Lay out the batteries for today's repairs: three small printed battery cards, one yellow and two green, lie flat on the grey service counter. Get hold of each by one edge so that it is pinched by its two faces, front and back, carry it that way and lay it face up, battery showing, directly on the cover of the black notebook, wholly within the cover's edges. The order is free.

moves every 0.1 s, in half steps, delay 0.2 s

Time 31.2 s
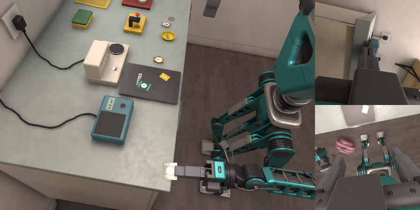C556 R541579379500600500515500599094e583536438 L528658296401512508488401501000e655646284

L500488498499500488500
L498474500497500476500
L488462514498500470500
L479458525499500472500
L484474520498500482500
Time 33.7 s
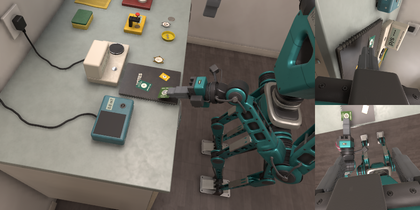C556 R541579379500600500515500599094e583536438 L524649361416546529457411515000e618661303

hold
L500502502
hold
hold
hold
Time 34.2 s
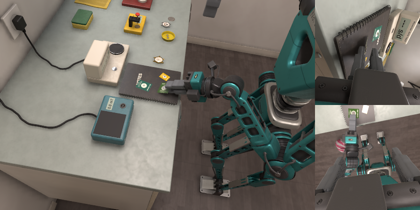C556 R541579379500600500515500599094e583536438 L524651367419549533455413519013e614661305

L517498492
L533494486500502500537
L529482489
L515468492500500500500
L509454495
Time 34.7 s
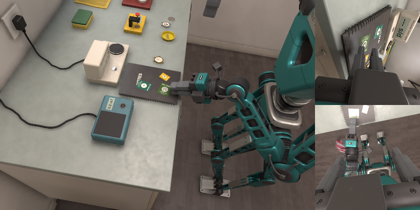C556 R541579379500600500515500599094e583536438 L528650365420549534455413519018e617661303

L510446497e471500513
L508450497e467498514
L504460498
L502476500
hold
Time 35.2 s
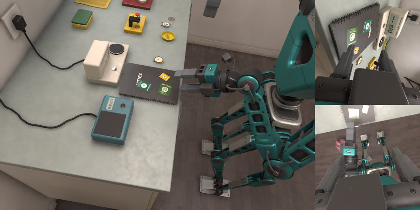C556 R541579379500600500515500599094e583536438 L531638364420549534455413519050e613661305

hold
hold
hold
hold
hold
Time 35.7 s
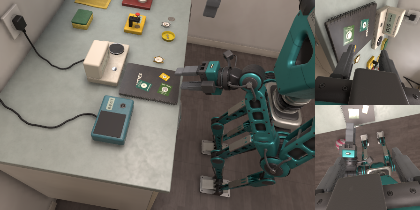C556 R541579379500600500515500599094e583536438 L531636364420549534455413519050e611661307

hold
hold
hold
hold
hold
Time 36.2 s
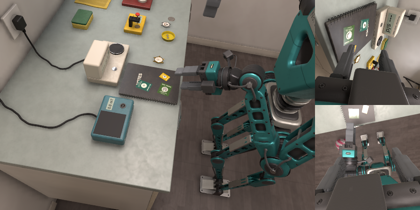C556 R541579379500600500515500599094e583536438 L531636364420549534455413519050e611661307

done
